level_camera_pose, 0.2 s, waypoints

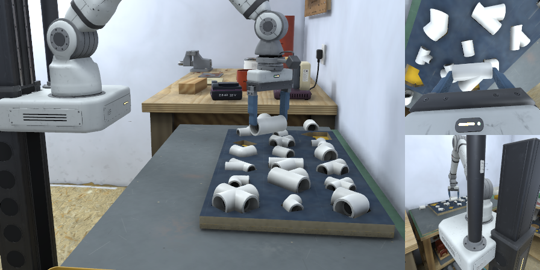R 164 223 1078, -1 100 0, -84 -1 -55, 90. Base. Camera 349, 0 24 97, 100 1 0
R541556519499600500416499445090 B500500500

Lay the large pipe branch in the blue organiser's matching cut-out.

R553556529499600500435500424080
